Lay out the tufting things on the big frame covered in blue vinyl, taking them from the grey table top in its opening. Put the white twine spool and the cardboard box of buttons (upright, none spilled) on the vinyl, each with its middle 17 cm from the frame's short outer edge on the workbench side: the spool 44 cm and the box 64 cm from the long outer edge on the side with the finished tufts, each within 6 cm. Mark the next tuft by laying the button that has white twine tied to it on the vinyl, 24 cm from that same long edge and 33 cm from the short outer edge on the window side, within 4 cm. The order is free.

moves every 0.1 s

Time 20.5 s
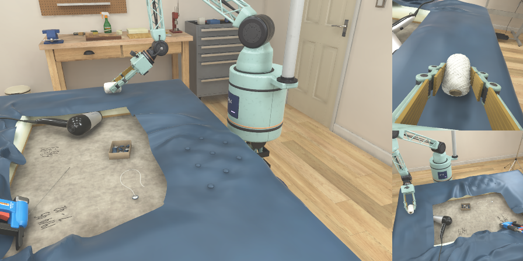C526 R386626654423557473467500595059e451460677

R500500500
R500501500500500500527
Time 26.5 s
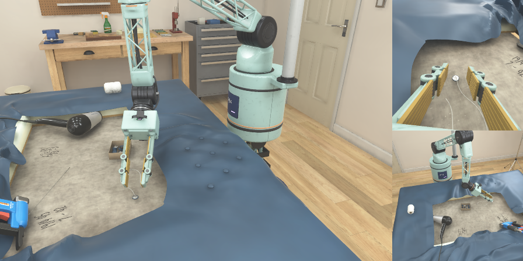C526 R450640450498557418400500503047e457474523

hold
R500507495
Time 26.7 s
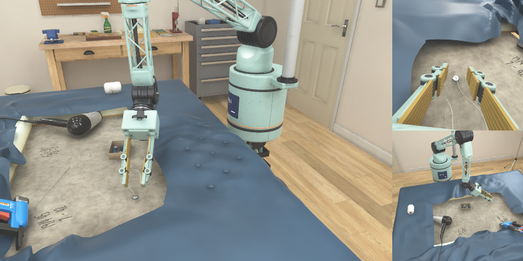C526 R450640450498557418400500503047e458473523

R501512490
R501516490
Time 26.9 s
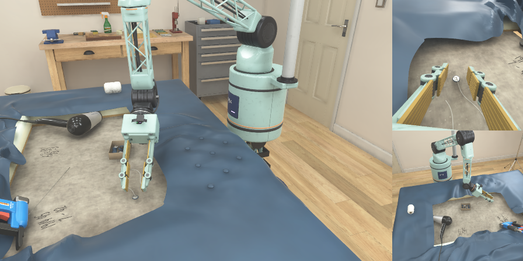C526 R450643447498557418400501503047e458476521

R500514493
R499513496
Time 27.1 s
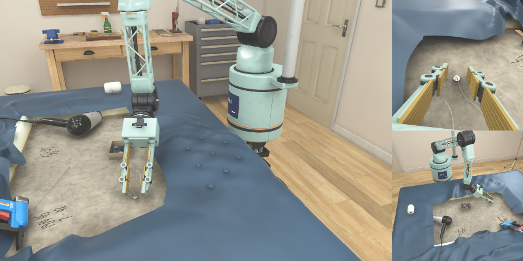C526 R450646446498557418400500503047e457479519

R500510498
hold
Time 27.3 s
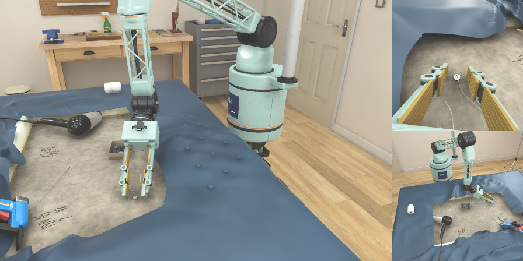C526 R450648445498557418400500503047e457481518

R500502501
hold
R500502500501500500490
